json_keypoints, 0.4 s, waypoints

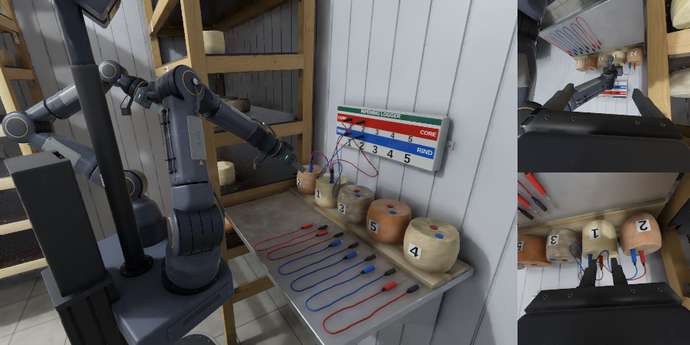R 555 -149 1061, 66 -35 -66, 47 88 1, 26. L 230 104 1292, 52 -63 -57, 77 64 0, 110. Base. Camera -213 -681 1404, 67 65 -36, 68 -73 -5
{"right": {"points": [475.6, -107.0, 1140.6, 544.6, -169.0, 1061.1, 566.0, -128.6, 1061.4]}, "left": {"points": [167.0, 180.0, 1361.2, 279.5, 146.0, 1291.9, 179.6, 62.8, 1292.5]}, "base": [0.0, 0.0, 0.000]}

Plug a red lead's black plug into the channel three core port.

{"right": {"points": [438.8, -233.6, 1062.2, 489.6, -288.9, 965.9, 512.5, -249.4, 966.1]}, "left": {"points": [167.1, 179.7, 1361.3, 279.6, 145.8, 1291.9, 179.8, 62.5, 1292.5]}, "base": [-0.2, 0.1, 0.000]}
